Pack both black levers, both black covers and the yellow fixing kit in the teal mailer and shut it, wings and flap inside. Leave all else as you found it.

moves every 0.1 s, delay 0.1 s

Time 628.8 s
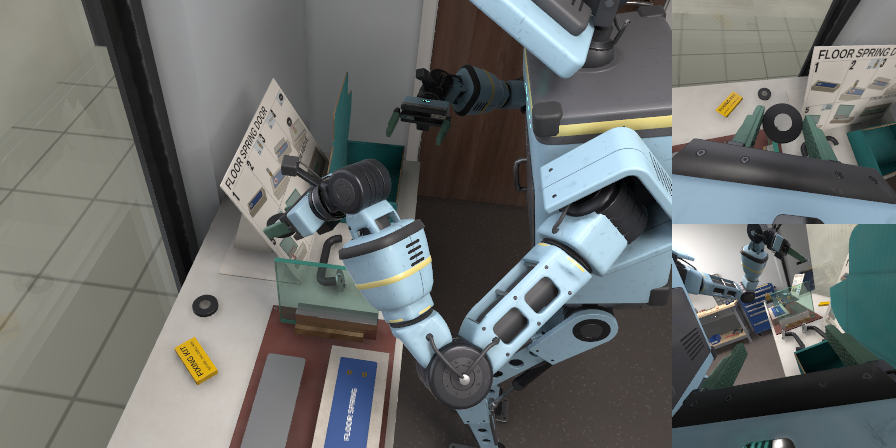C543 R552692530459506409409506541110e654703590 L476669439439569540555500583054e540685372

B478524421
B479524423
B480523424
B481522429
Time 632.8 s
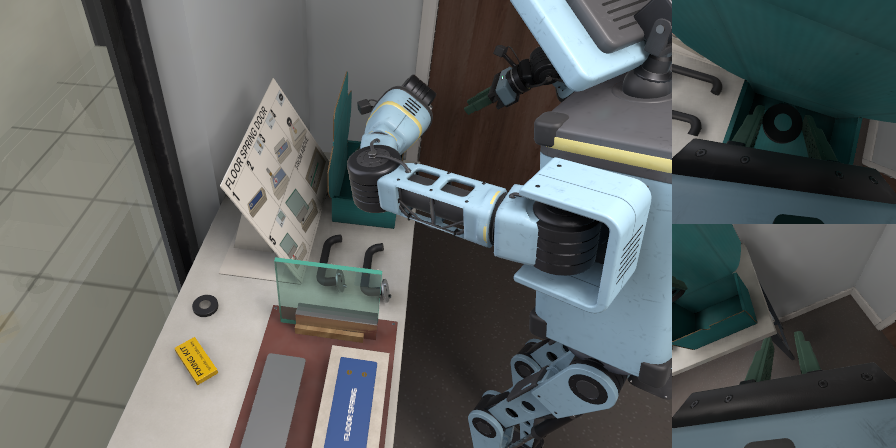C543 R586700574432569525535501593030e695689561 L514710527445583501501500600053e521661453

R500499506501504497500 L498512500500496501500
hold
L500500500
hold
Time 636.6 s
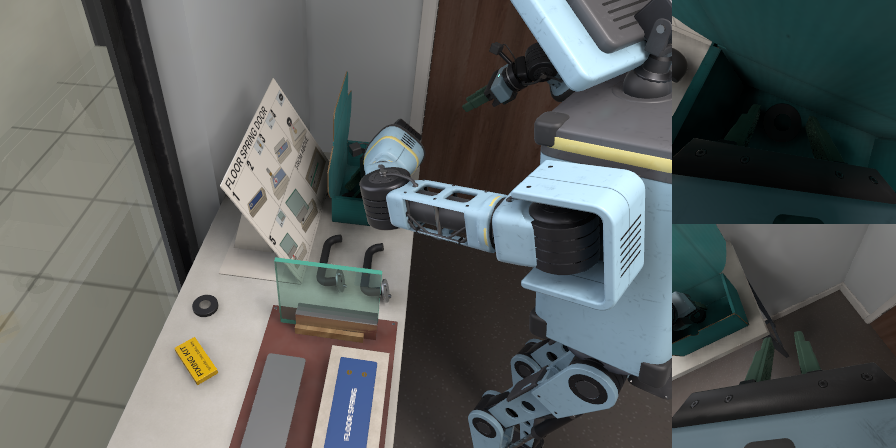C543 R586700576435571528539500592030e693689561 L509736527443582499498500600065e526674454

L503489498500500499500
L505478497
L507468498
L508457498500501499500
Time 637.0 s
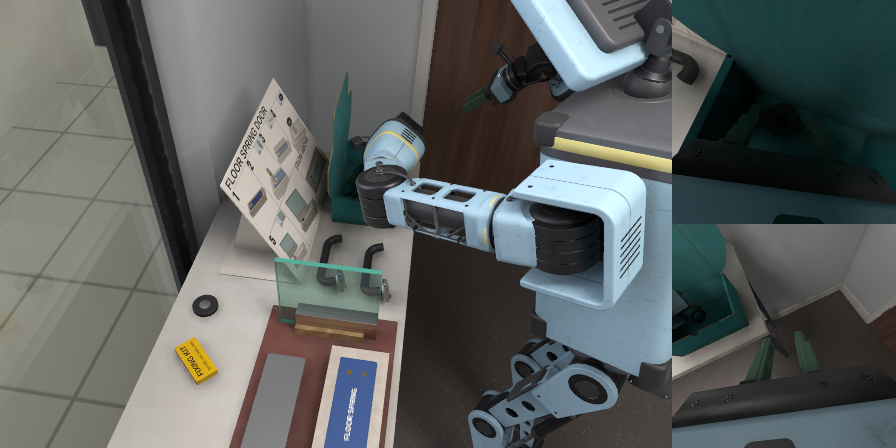C543 R586700576435571528539500592030e693689561 L511727526444583499498499600065e524670453

L508450497500503499500
L508448496500504499500
L507447496500505498500
L505447494500506497500e487463493
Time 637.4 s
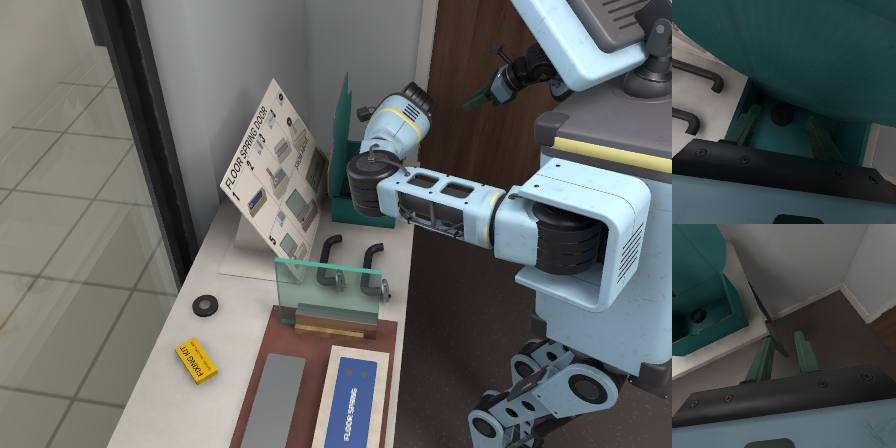C543 R586700576435571528539500592030e693689561 L514704525446584503504499600065e519659450

L503447492500507497500e487459490
L499447488501507498500e486457484
L494450483501507498500e486456477
L488454477500508497500e485460469
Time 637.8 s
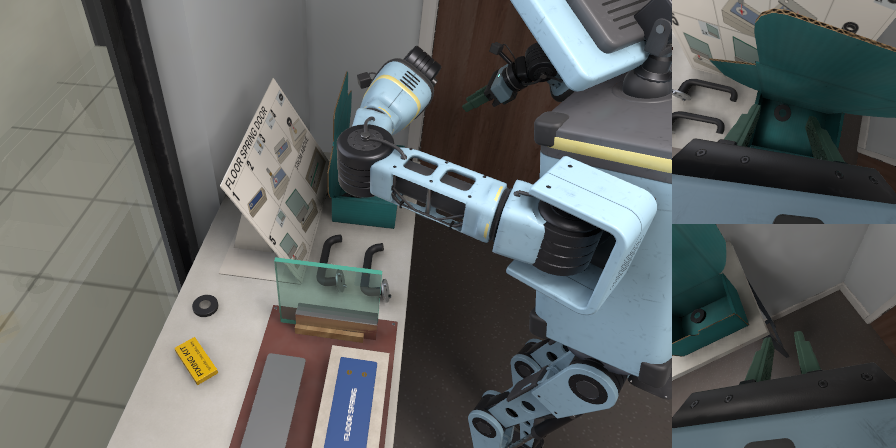C543 R586700576435571528539500592030e693690561 L514682520449585510515497599065e513641443

L482459472501508497500e484471462
L476470467501508497500
L471478464501508498500
L467485462501507499500
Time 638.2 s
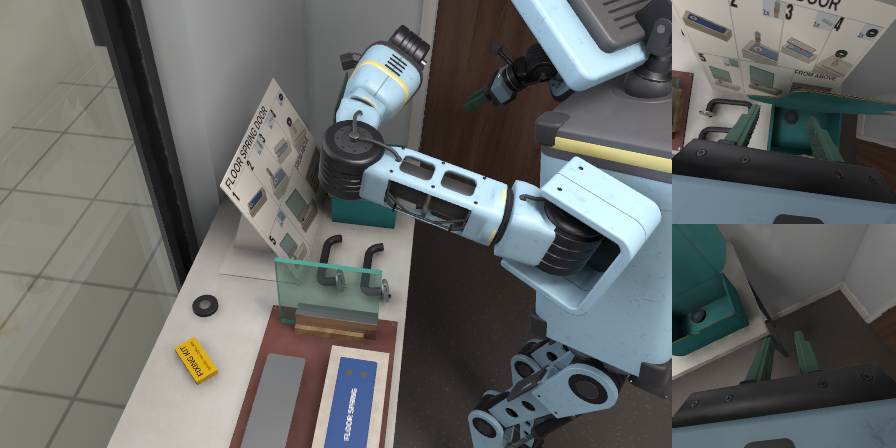C543 R586700576435571527539500592030e693689561 L505668506454587517527495596065e506633424

L466492460500506499500
L465498460500506499500
L463502460501506500500
L463506461501506500500
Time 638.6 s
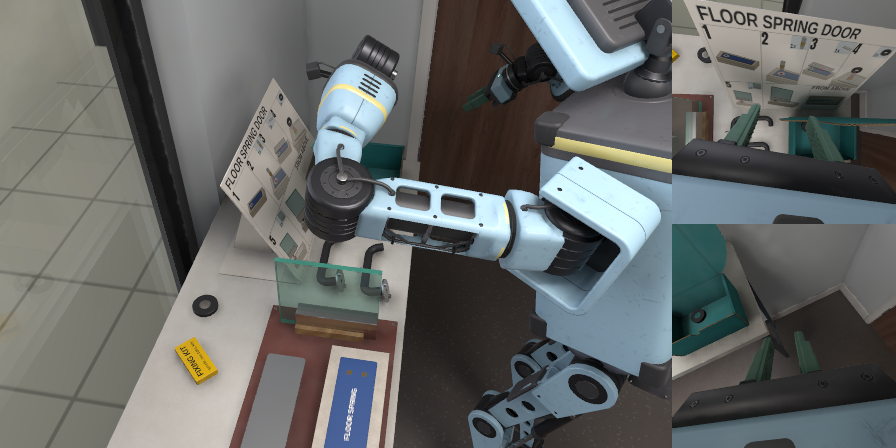C543 R586700576435571527539500592030e693689561 L490666488456587522536494593065e502636402

L463507461501505500500
L463509461501505500500
L464511462501504501500
L464513462500504501500
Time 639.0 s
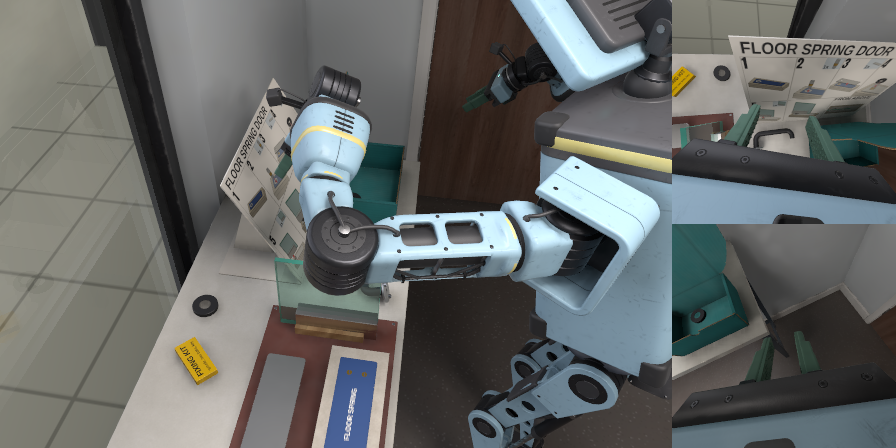C543 R586700576435571528539500592030e693689561 L474670471458587527543493590065e504640382

L464515463500505501500
L464516464501505501500
L464518464501504501500
L464520463501504502500
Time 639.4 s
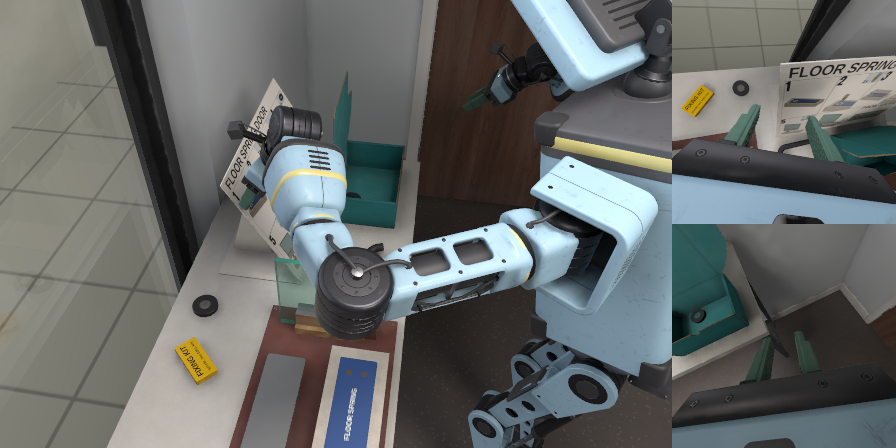C543 R586700576435571528539500592030e693689561 L459677455459586530549493587065e509644368

L465522464501504503500
L467525466501504503500
L468528468502504503500
L471533472502505505500
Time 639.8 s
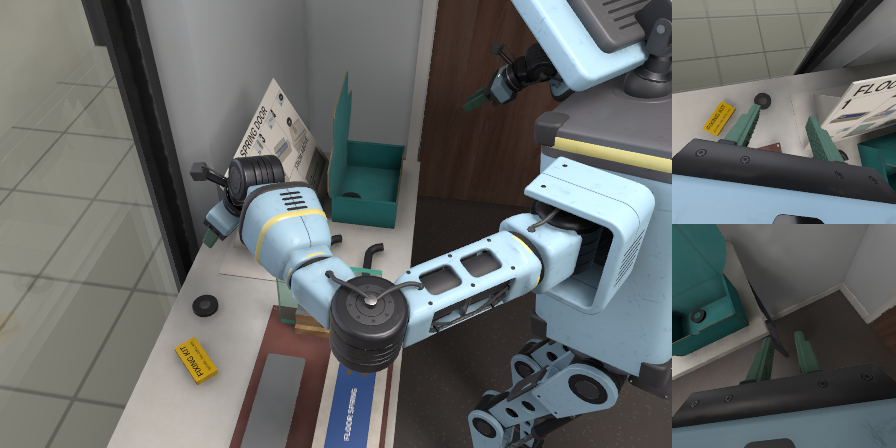C543 R586700576435571528539500592030e693689561 L445688441458584534555494583065e513647360

L474540476502505506500
L482546486502504507500
L489549496502503508500
L495550505502503508500e497509506
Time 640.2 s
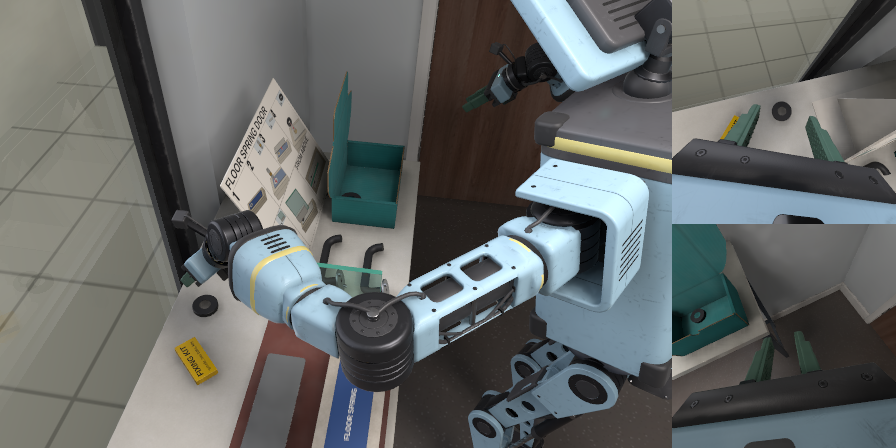C543 R586700576435571528539500592030e693689561 L436707434452579539561497579065e515651357

L499546511502502506500
L499537512501501504500
L498527509
L498513505501500501500
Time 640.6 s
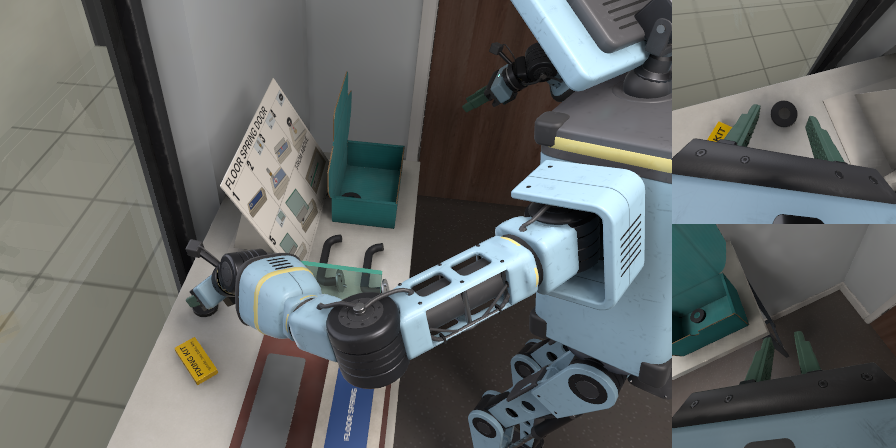C543 R586700576435571528539500592030e693689561 L435723438448575542563500578065e513655362

hold
hold
hold
L497511505500500500515
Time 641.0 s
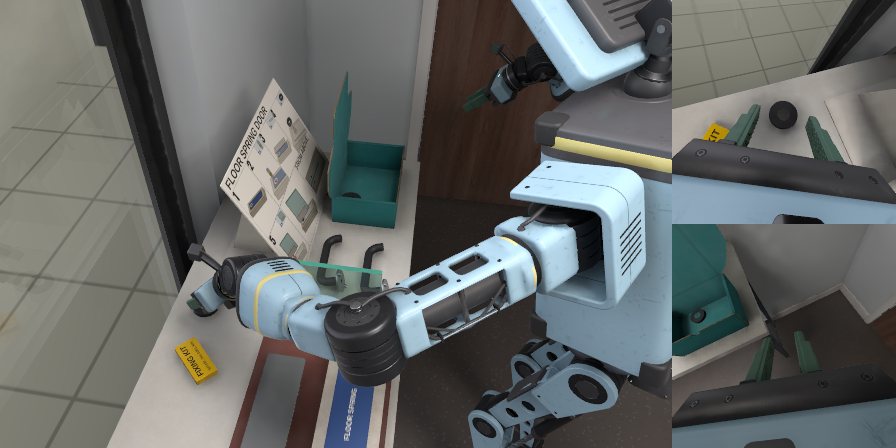C543 R586700576435571528539500592030e693689561 L435724439448574542563500578065e512656362

L494523509
L493528510
L492524509
L493519507
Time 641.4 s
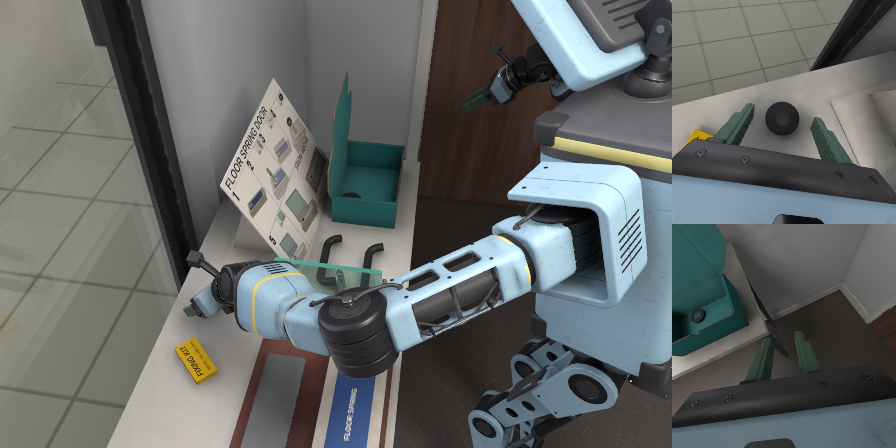C543 R585700576435571528539500592030e693689561 L432734442448574542563499578080e510661370

L495514504
L497508502
hold
hold
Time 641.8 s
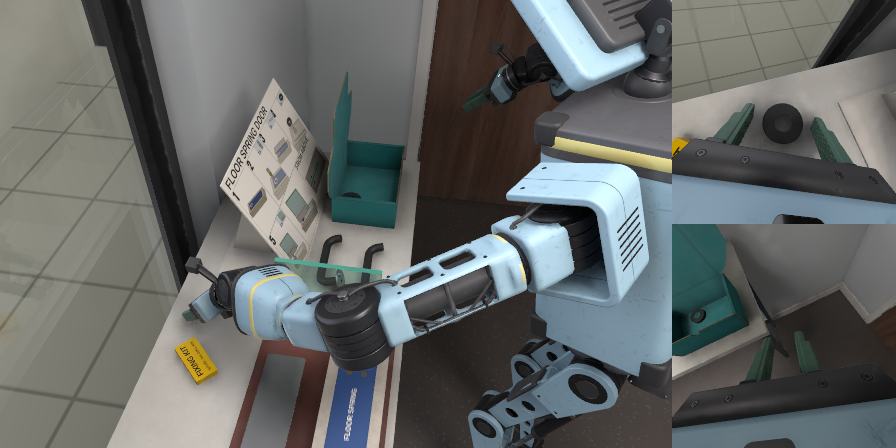C543 R586700576435571528539500592030e693689561 L430738444448574542563499578080e509663373

hold
L500500500499500500463
hold
hold
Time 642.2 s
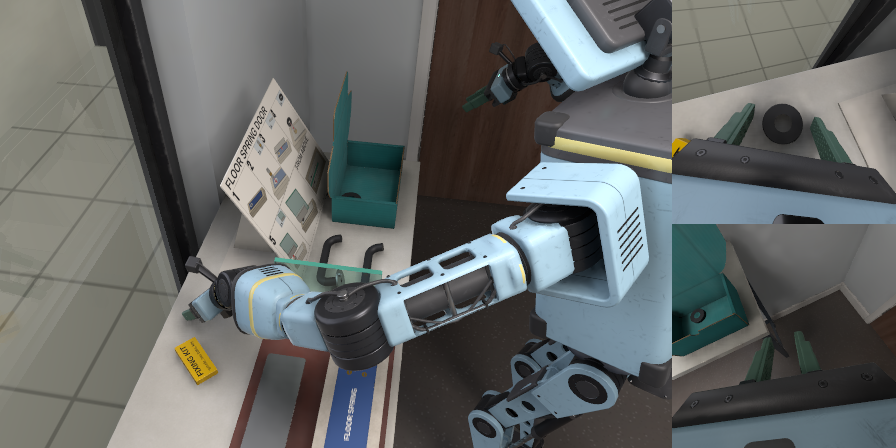C543 R586700576435571528539500592030e693689561 L430738444448575542563500578064e509663373

hold
hold
hold
L500498499
L503489496
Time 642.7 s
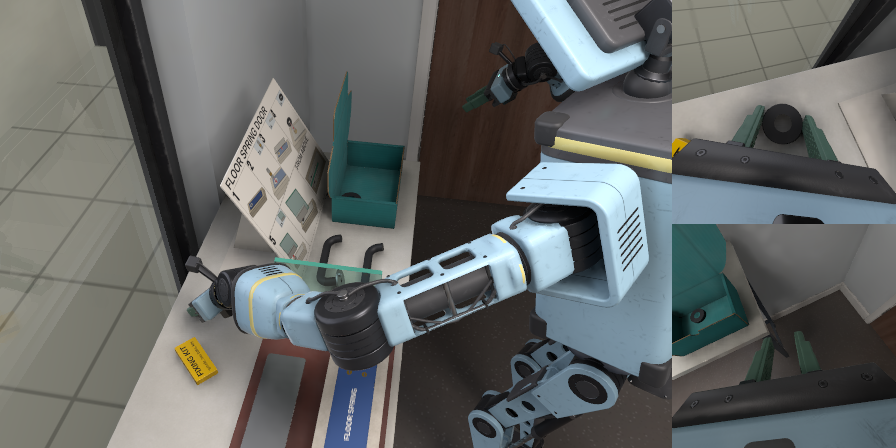C543 R586700576435571528539500592030e693689561 L430738444448575542563500578054e509663373

L506478493
L505466489499499497500
L502457485498499494500
L498450484497499492500
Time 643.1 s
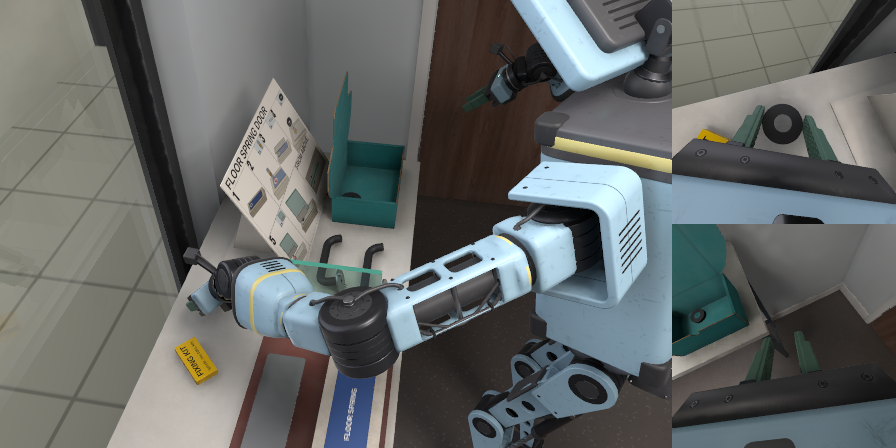C543 R586700576435571528539500592030e693689561 L432724439450577540562499579054e511657365

L499450486496498490500e500479494
L510453495495497490500
L524458504496496492500
L538470512497495495500
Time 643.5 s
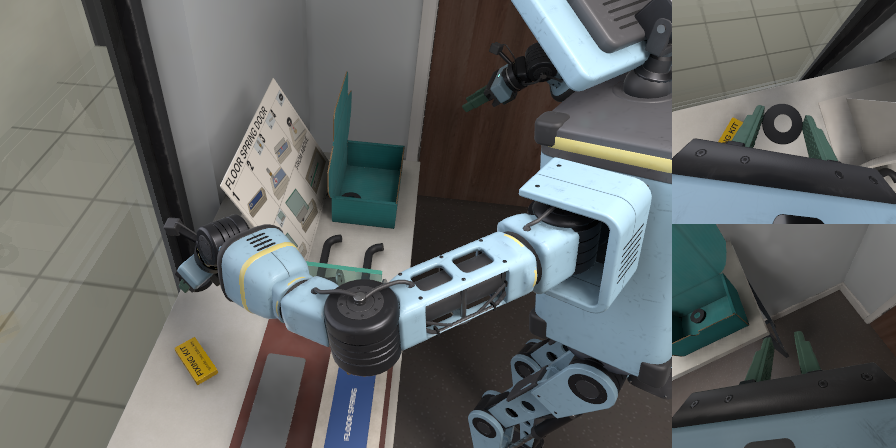C543 R585700576435571528539500592030e693689561 L437704436459585533558496581054e512649362

L545480519498495498500
R500500500 L548489524499496500500
L549494527500496501500
L549498528500496501500
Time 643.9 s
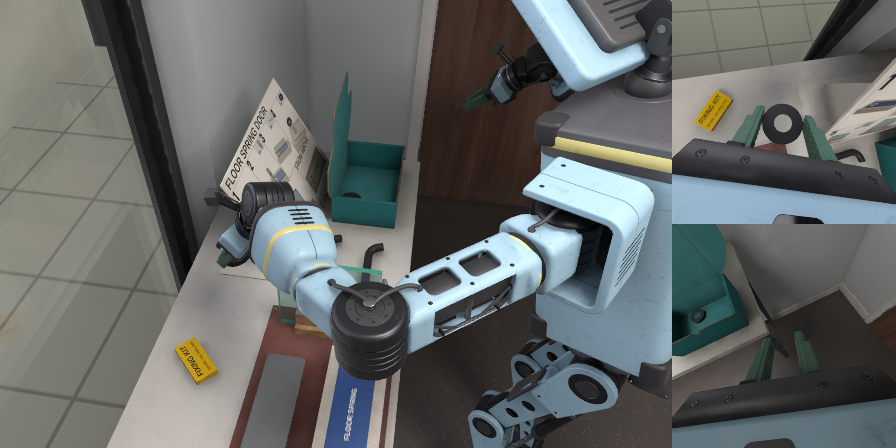C543 R586700576435571528539500592030e693689561 L457698446457586529552497585054e513648360

L549500529500496501500
L548501531500496502500e490501519
L546502532500496502500e488501525
L544502533500496502500e486504532
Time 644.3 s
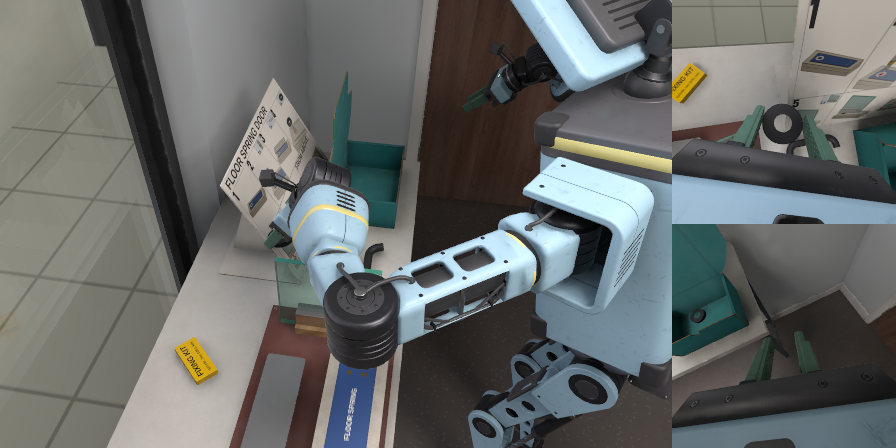C543 R586700576435571528539500592030e693690561 L477698459453584527547498588054e509649367

L543503534500497502500e486506538
L541505536500497502500e487508546
L539504539501497502500e489507552
L538505541500497502500e492508558
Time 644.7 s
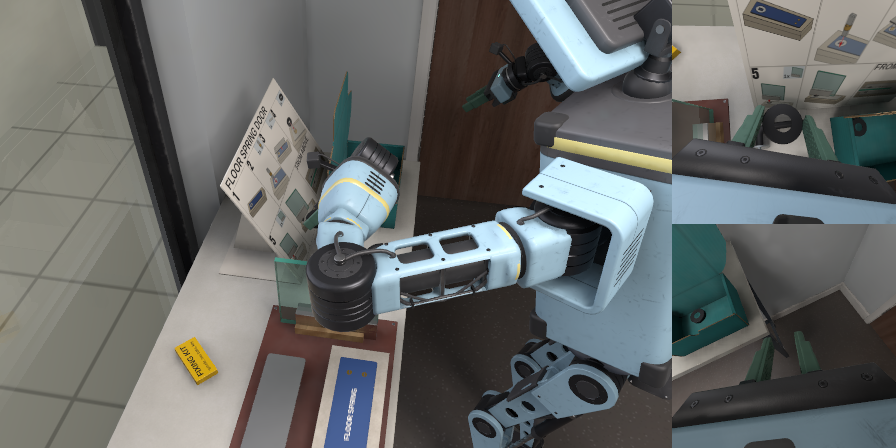C543 R586699576435570528539500592030e693689561 L495700475449582525542499591054e503651386

L535506543500497502500e496509562
L532505546500497502500e501508563
L528507547500497501500e506509563
L524506549500497500500e510507560
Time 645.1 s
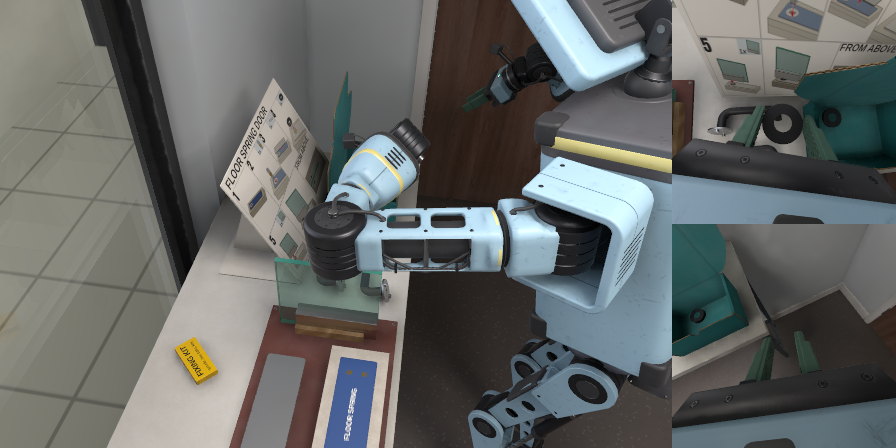C543 R586700576435571528539500592030e693689561 L508702494446581522538500593054e503655413

L521507551500498500500e515507558
L517506553500498500500e519505554
L514507554
L511509555500499499500
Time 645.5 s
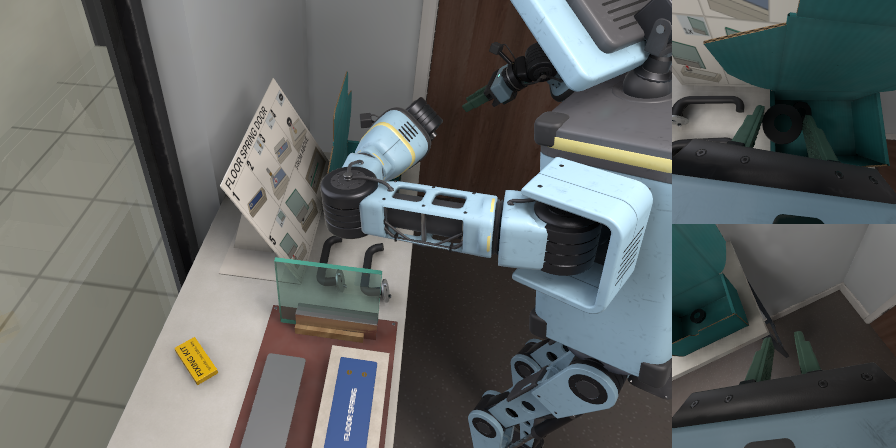C543 R586700576435571528539500592030e693689561 L516705517445581519534501594054e511658438

L508510554500499499500
L505510553500499499500
L502511548501499499500
L499513536
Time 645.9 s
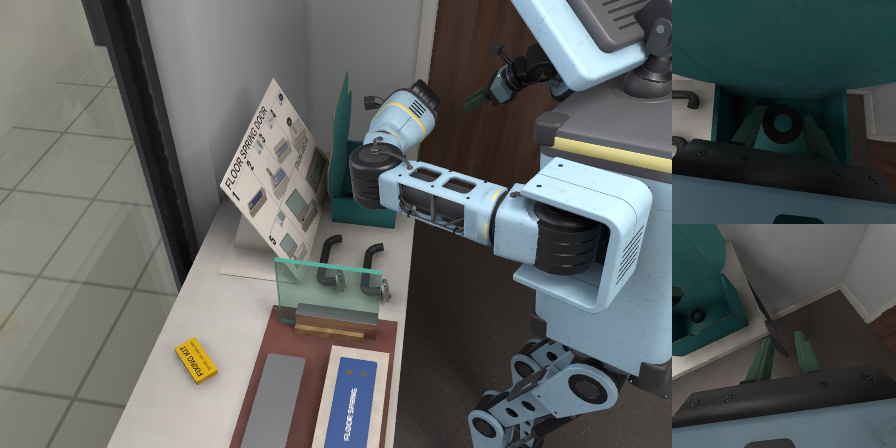C543 R586700576435571528539500592030e693689561 L518710539446583517532501595054e524660456

L497513524501500499500
L496508512
hold
hold
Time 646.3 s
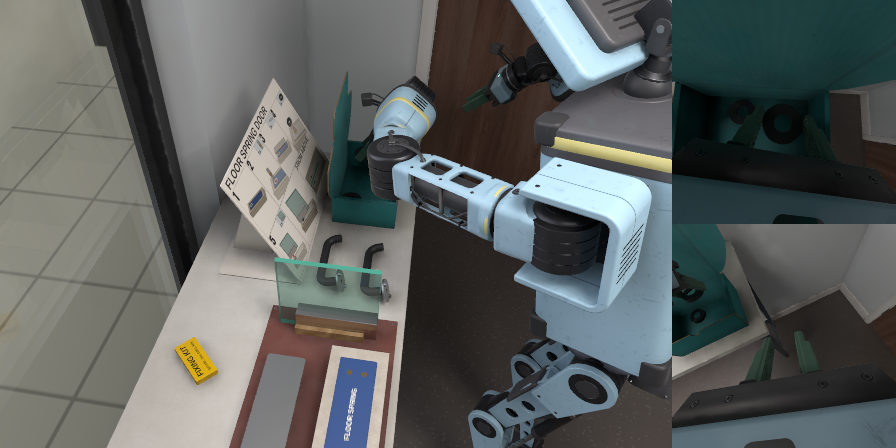C543 R586700576435571528539500592030e693689561 L517713546447583518532500595054e529661461

hold
L497513500
L494526501
L492535501
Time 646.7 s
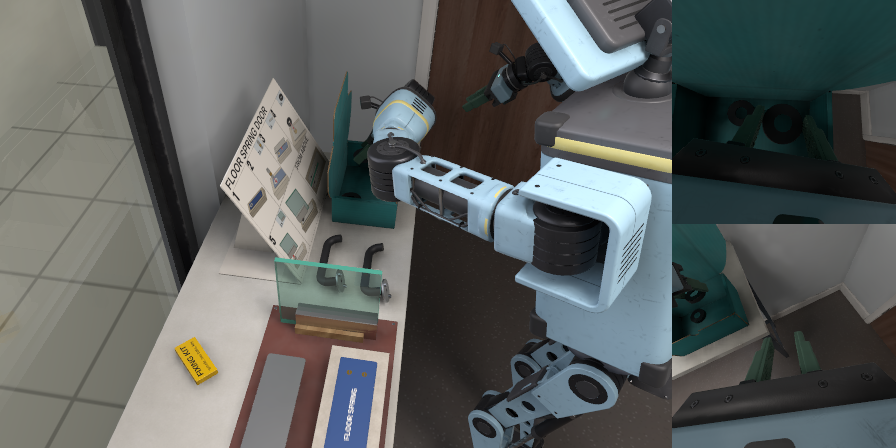C543 R586700576435571528539500592030e693690561 L516719546447583518532500595054e530664461

L491536502
L493534501
L495528501
L495520501
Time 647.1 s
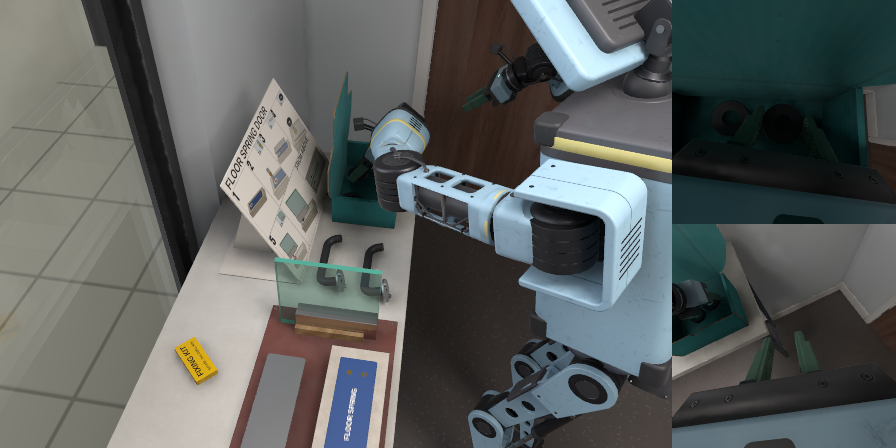C543 R586700576435571528539500592030e693689561 L513733547447583518532500595054e533671462

L496515500
L499508500
hold
hold
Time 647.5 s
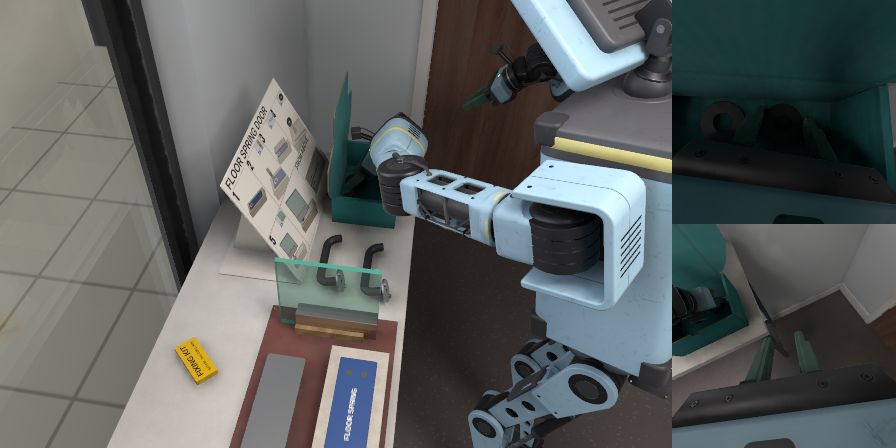C543 R586700576435571528539500592030e693689561 L512737547447583518532500595054e535672462

hold
L500501500500500500511
hold
hold
hold
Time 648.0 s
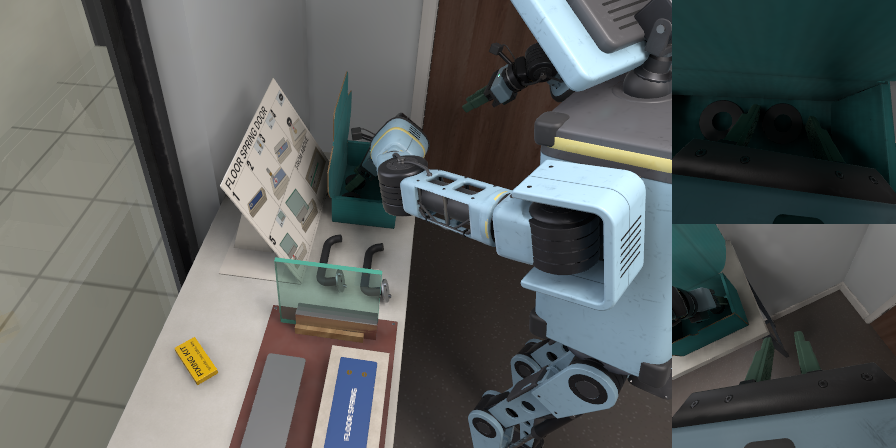C543 R586700576435571528539500592030e693690561 L512737547447583518532500595065e535673462

L500495500
L502487499
L504478498
L507470495
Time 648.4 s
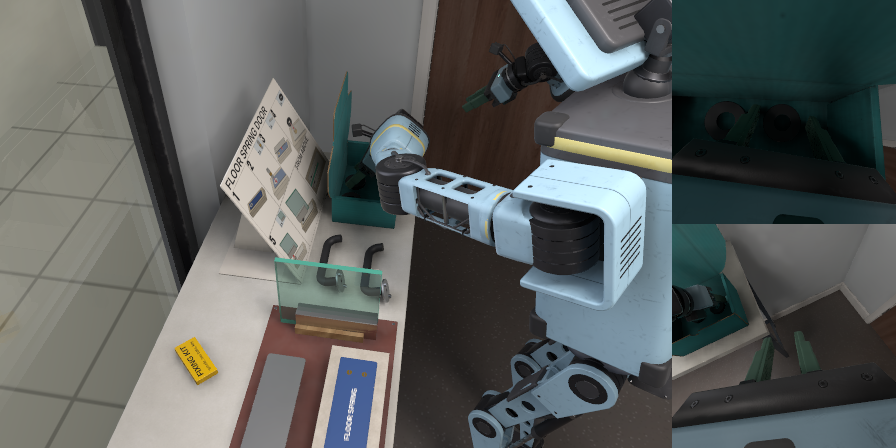C543 R586700576435571528539500592030e693689561 L513732546447583518532500595065e533670462

L506464486499498499500
L504461473499497499500
L500465460500496499500
L498472452500496499500e467486464
